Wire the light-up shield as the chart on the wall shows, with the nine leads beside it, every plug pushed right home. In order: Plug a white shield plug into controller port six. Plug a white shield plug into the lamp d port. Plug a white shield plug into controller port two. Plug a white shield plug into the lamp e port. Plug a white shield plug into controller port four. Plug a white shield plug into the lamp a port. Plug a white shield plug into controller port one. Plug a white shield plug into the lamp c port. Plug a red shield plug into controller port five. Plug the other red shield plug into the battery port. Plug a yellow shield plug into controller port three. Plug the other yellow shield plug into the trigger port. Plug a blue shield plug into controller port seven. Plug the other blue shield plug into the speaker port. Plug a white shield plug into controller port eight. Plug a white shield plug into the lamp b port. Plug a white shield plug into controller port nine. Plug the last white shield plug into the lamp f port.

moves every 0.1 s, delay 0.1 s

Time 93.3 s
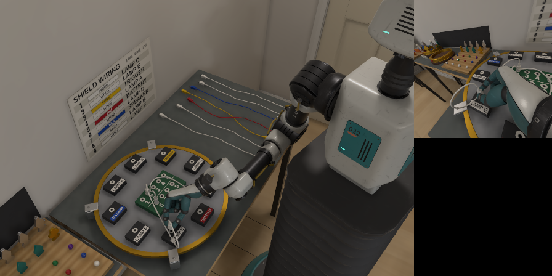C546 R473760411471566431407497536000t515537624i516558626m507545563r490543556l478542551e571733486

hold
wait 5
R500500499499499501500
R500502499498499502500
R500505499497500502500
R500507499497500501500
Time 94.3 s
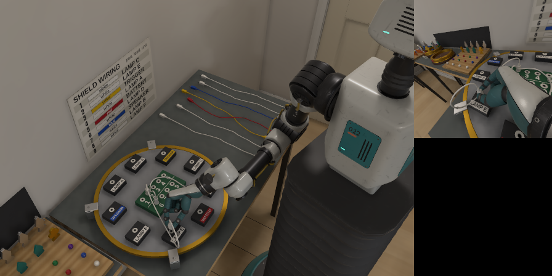C546 R473760411471565430407496536000t515537624i516558626m507545563r490543556l478542551e571732487

R501506499498500501500
R501506499
R501505499
R501506499t502513495i503485494
Rt502516494i503482493
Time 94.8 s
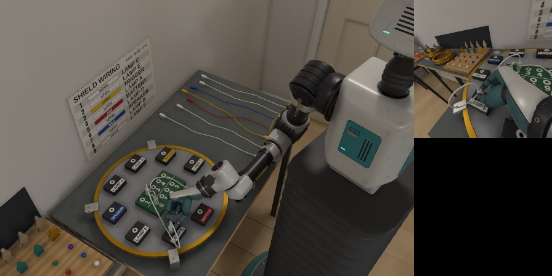C546 R473762411469562428407496536000t515537624i516558626m507545563r490543556l478542551e572732487

R500505499t501518493i503480492
Rt501521492i503479491
Rt502524491i505477490
Rt502526489i505474488
hold
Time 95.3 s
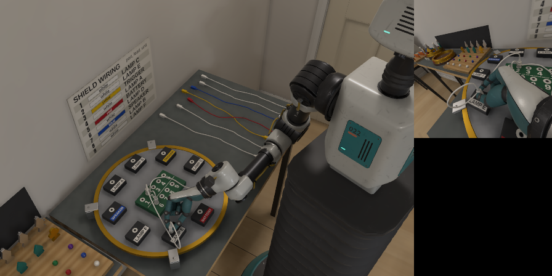C546 R473763411469562428407495536000t516537624i518558626m507545563r490543556l478542551e572732487

hold
R501504499t502525489
R501505499
R501507498
R501508497
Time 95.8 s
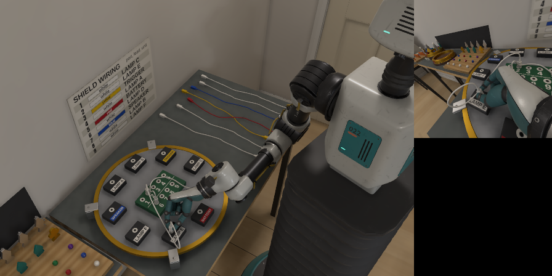C546 R473763411469562428407495536000t516537624i516558626m507545563r490543556l478542551e573732487

R500509497
R500510498
R499510499
R499509500
R499509501
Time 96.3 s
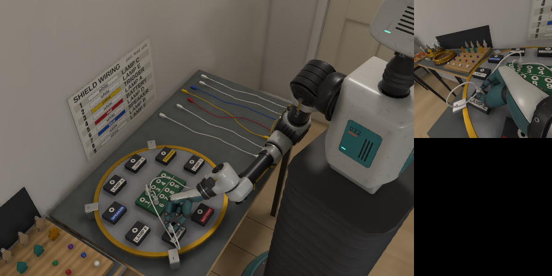C546 R473764410469562428407495536000t518538624i516558626m507545563r490543556l478542551e573733486

R500509502
R501509502
R503509501
hold
R503506498
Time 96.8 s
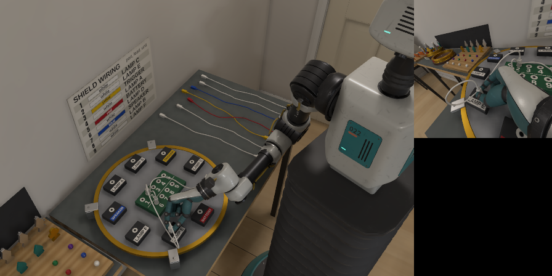C546 R473765411469562428407495536000t519538624i516558626m507545563r490543556l478542551e573732487

R502506497
R502506496
R500507496
R499507497
R499507498
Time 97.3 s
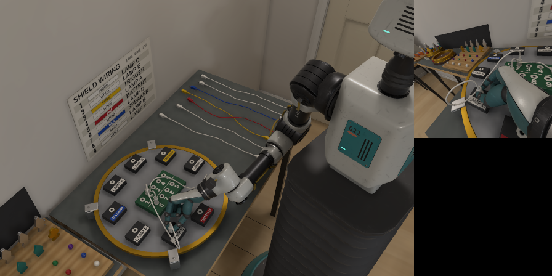C546 R473765411469562428407495536000t519539623i516559626m507545563r490543556l478542551e573733486

R500507499
hold
hold
R500503499t499523490
R500501499t499515494i504480492m500500502r500499502l500499501
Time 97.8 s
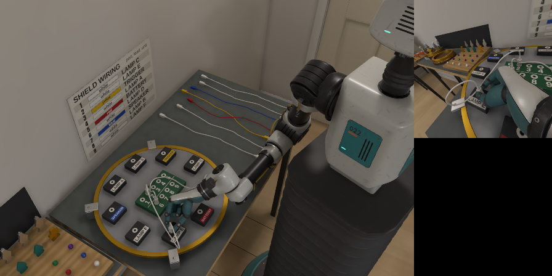C546 R473765411469562428407495536000t519539624i516559626m507545563r490543556l478542551e573733486

R500500499t497501499i501494497m500498506r500498506l501498505
R500500498500500499500t496492500i499505499m500497508l501497506
Rt496490500i498506499m500499508r500498508l501498507
Rt496490501i498506500r500499505
R501498499t499495501i499504500m499501503r500499503l500500502
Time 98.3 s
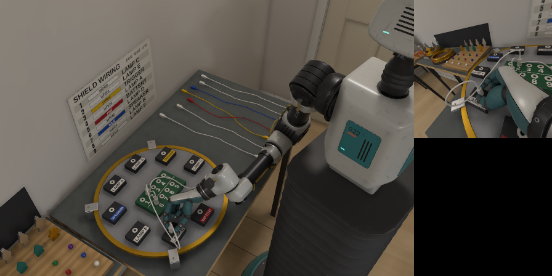C546 R473766411469562428407496536008t515531624i516563625m507543571r490540564l479539558e573733486

Rt500499500i500501500m499500502r500500501l500500501
R501497501
R501495502m500500501
R502492505t500501500
R502488508
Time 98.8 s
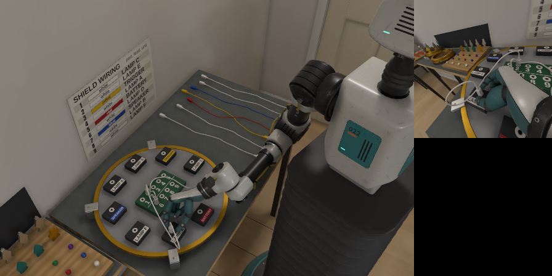C546 R474765412470562428407496536011t515528624i516565625m506544574r490540566l479539559e573732487

R503481510
R503474511
R503464510
R502458508
R502451504
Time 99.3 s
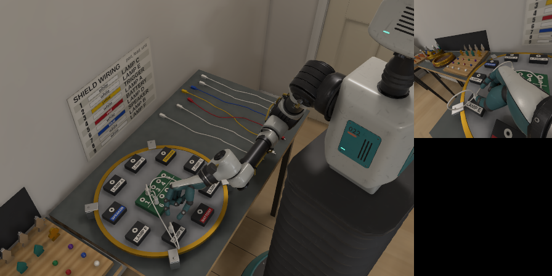C546 R475754417470562428407496536011t515529624i516565625m506544574r490540566l479539559e569726498

R502450501
R502452494501498501500
R503458489502495502500
R504465482504491502500
R506472478505487503500
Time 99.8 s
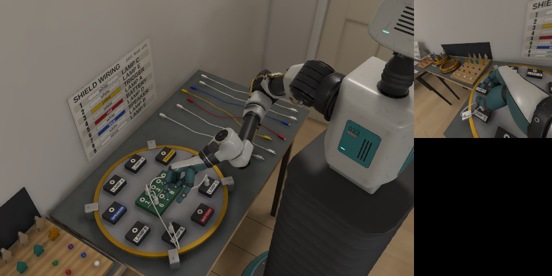C546 R476733416472563428406494532011t515529624i516565625m506544574r490540566l479539559e552710512

R507478474506484504500t500505499i500495499m500500499r500500499l500500499
R508484473507482505500t500501500i500499500m500500499r500500501l501500500
R509488473508480505500t500499500i499501500m500500501
R511493475508479504500t500496501m500500501r500500501l500500501
R512499478508479503500
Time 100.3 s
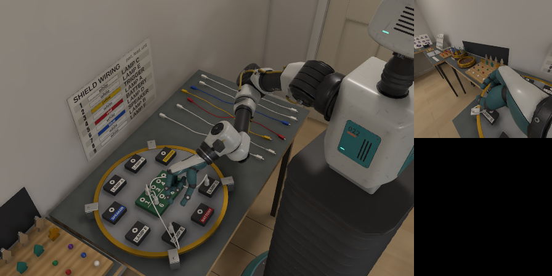C546 R480724406487570429401486505009t515530624i515565625m506543574r490540566l479539559e541704513

R513504480508479503500
R515510483508480502500
R517513486508479501500i500501500
R518517489508479500500
R518519491509479499500
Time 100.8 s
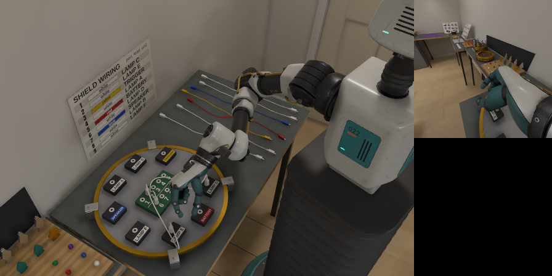C546 R487728399507578438406485470012t515528625i515566625m506544574r490540566l478539560e539707510

R519521493508479498500
R520521495508479498500t500499500
R520519496507479499500
R521517497507479499500
R521515498506479499500
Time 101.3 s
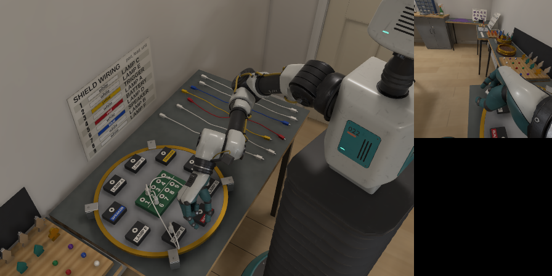C546 R497738398527584453421492439013t515527625i515566625m506544574r490540566l478539560e537706509

R520513500506479500500
R519510501506479500500
R519508502506478501500
R519506503505478501500
R519506505505478501500
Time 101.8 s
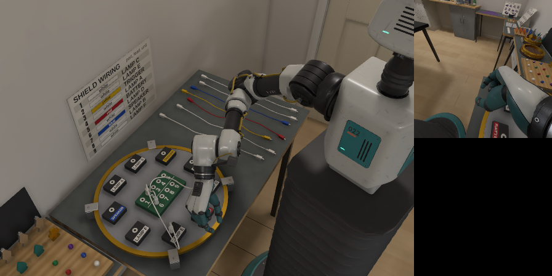C546 R507744400540588473446499416013t515527625i515566625m506544574r490540566l478539560e534707507

R517506507505478500500
R517506509505478500500
R516506512504478499500
R516507514503478499500
R515507516503478498500
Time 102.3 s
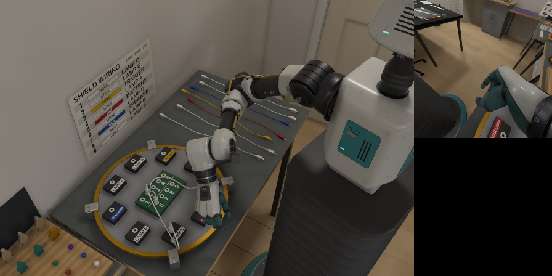C546 R515747405545589495478505402013t515527625i515566625m506544574r490540566l478539560e530707505

R515506516502479497500
R514505515502482497500
R511503512501485497500
R508502508500490498500
R505500504500493498500
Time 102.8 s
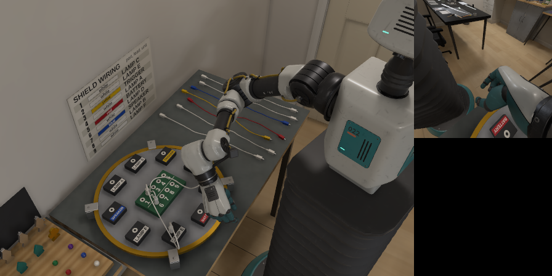C546 R521750413548587511508508401013t515527625i515566625m506544574r490540566l478539560e529707504

R503500502
hold
hold
hold
B499499497
B494497487
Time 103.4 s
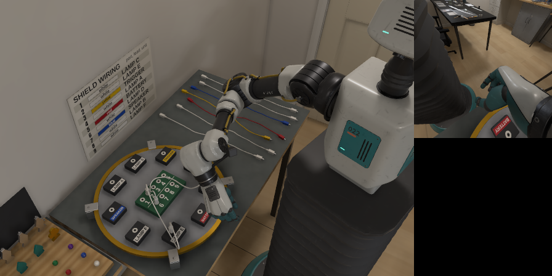C546 R522750415548587513513508401013t515527625i515566625m506544574r490540566l478539560e528707503

B488493472
B481490457
B475487444
B469485434
B467483427
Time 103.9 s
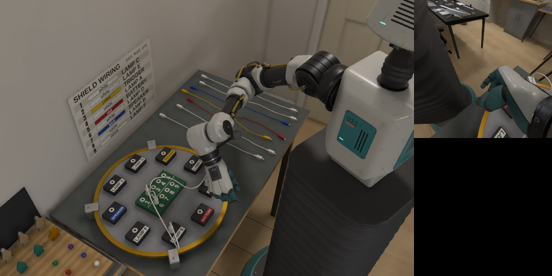C546 R525751434550586506499508400013t515527625i515566625m506544574r490540566l478539560e541706519

B465483423
B465483422
B466484425
B469485431
B474487442
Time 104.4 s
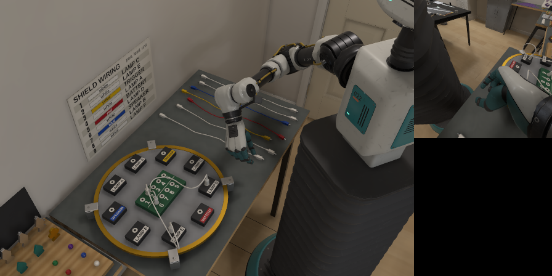C546 R540750473550587493473507404013t515527625i515566625m506544574r490540566l478539560e578707549

B479489453
B485492466
B492496482
hold
hold
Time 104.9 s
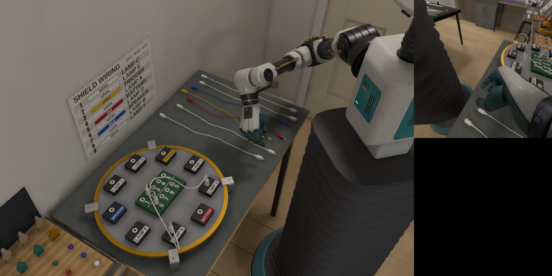C546 R551750489548587486461507408013t515527625i515566625m506544574r490540566l478539560e601708561

hold
hold
hold
R498501501499501500500
R495505503499501499500
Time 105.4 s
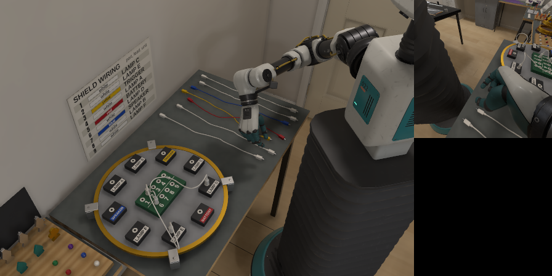C546 R550751488548586487461508408013t515527625i515566625m506544574r490540566l478539560e601707562

R489511509498503498500
R484517514496504496500
R478523522495506496500
R476526525494507495500
R479525525494507496500
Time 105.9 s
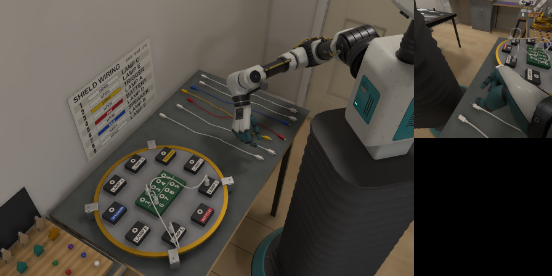C546 R544758495551583479456504410013t515527625i515566625m506544574r490540566l478539560e600708561

R483521521494507497500
R489514515496505498500
R493508509498503499500
R497504504
hold
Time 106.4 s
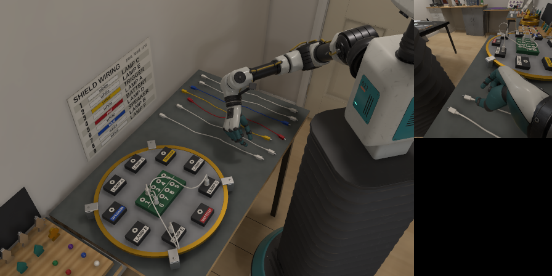C546 R538766503553579468448500414013t515527625i515566625m506544574r490540566l478539560e598710558

R500499499500500500500
R500498499
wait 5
R501499500
hold
hold
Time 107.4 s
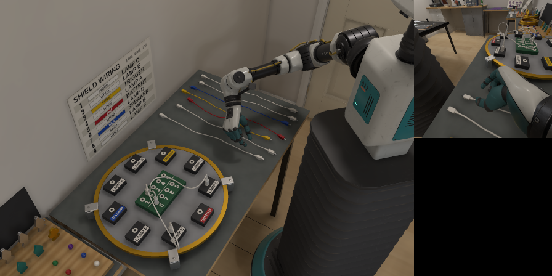C546 R538766503553579468448500414013t515527625i515566625m506544574r490540566l478539560e598710558

hold
R502501498
R504504497
R509510494
R513515492
R517519491
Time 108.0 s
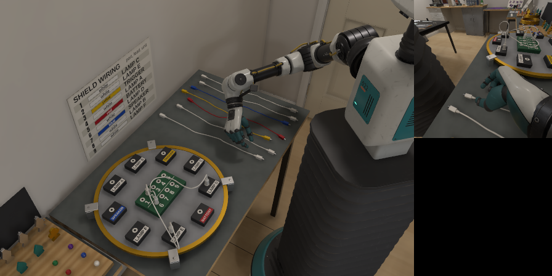C546 R540769502553579468448500414013t515527625i515566625m506544574r490540566l478539560e599711558

R517520491
R515519491
R513518492
R509514495
R506512496
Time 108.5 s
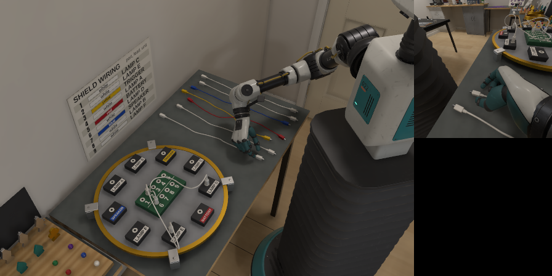C546 R547778499553579468448500414013t515527625i515566625m506544574r490540566l478539560e605717553

R503508498
R501504498
R500501499
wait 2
Rt499506500i500496501
Ri500496500
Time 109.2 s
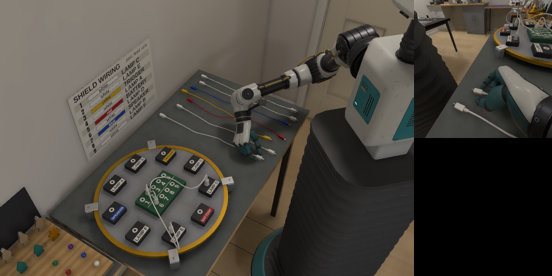C546 R548781498553579468449500414013t516527625i515566625m506544574r490540566l478539560e607719551

Ri500495500
Rt499506500i500493500
Rt499506500i501495500
Ri501494500
Rt499507499i501493499
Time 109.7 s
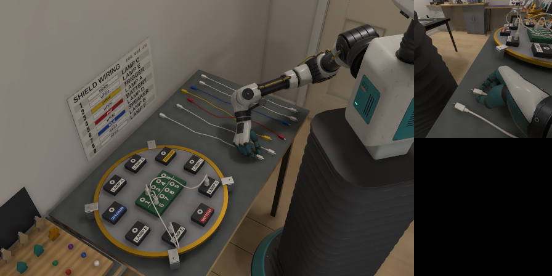C546 R548781498553579468449500414003t516533625i516559626m506544574r490540566l478539560e607719551

Rt499510497i501490497m500500499r500500499l501500499
Rt500520492i503482492m500500497r500500497l501500497
Rt502527488i505475488
Rm500500497r500500497l501500497
Ri505475488m500500497r500500497l501500497
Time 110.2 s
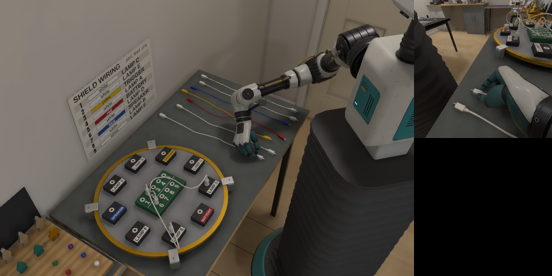C546 R548781498553579468448500414000t517536625i516557625m506544572r490540564l479539558e607719551

Rt501526489m500500497r500500497
Rm500500497r500500497l500500498
Rm500500497r500500497l500500498
R500499499
R500497499m500500497r500501498l500501498
R499494499
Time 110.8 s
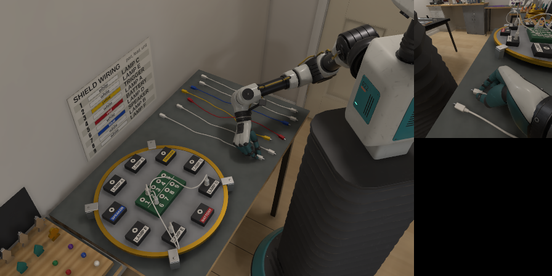C546 R548781498553579468448500414000t517536625i516557625m506544567r491539559l479539553e607719551

R496488500t501519493i504481493m500500497r499501498
R493483500500499501500t500512496i502488496m500500497r499501498l500501499
R488477498500497504500m500501498
R483475495499496507500t502512496i497487495r500502499l500501499
R476474493499494511500t504512496l500501499
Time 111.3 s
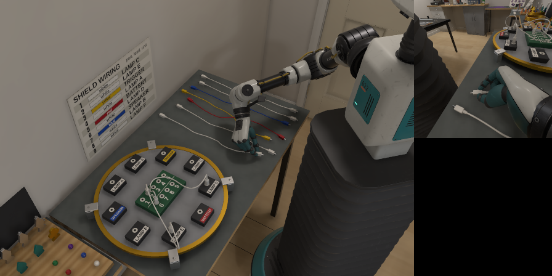C546 R546776498552580469450499414000t514536624i518557626m506544563r490541557l479541551e605716554

R471475490499493515500
R467476488500491518500
R464477486500490519500
R463478486500490520500
R464479486499490520500
